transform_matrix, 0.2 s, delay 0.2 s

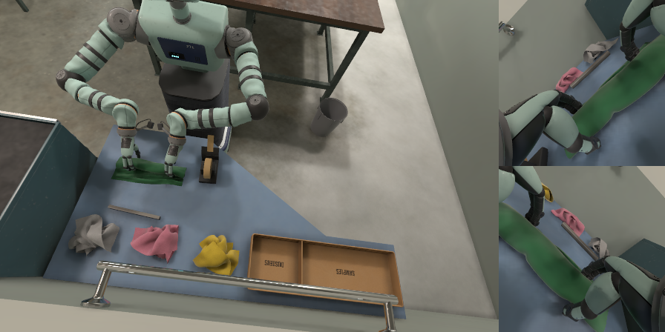R 601 -111 20, 17 7 -98, 98 0 17, 49, tips 12 9 104, 18 70 106, 3 70 105. L 601 35 20, 17 -7 -98, -98 0 -17, 47, tips 13 -10 104, 18 -70 106, 3 -70 105. Base. Camera 961 297 875, -44 5 -90, -12 99 11
right matrix: -0.013 0.985 0.173 0.601 0.998 0.001 0.069 -0.111 0.067 0.173 -0.983 0.020; gripper: 0.049; thumb: 0.012 0.009 0.104; index: 0.018 0.070 0.106; middle: 0.003 0.070 0.105
left matrix: -0.009 -0.985 0.174 0.601 -0.998 -0.002 -0.066 0.035 0.065 -0.174 -0.982 0.020; gripper: 0.047; thumb: 0.013 -0.010 0.104; index: 0.018 -0.070 0.106; middle: 0.003 -0.070 0.105
base: 0.000 0.000 0.000

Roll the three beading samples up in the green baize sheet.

right matrix: -0.003 0.999 0.046 0.601 0.998 0.000 0.068 -0.111 0.068 0.046 -0.997 0.050; gripper: 0.058; thumb: 0.012 0.003 0.104; index: 0.018 0.075 0.106; middle: 0.003 0.075 0.105
left matrix: 0.000 -0.999 0.042 0.601 -0.998 -0.003 -0.068 0.035 0.068 -0.042 -0.997 0.050; gripper: 0.057; thumb: 0.013 -0.004 0.104; index: 0.018 -0.075 0.106; middle: 0.003 -0.075 0.105
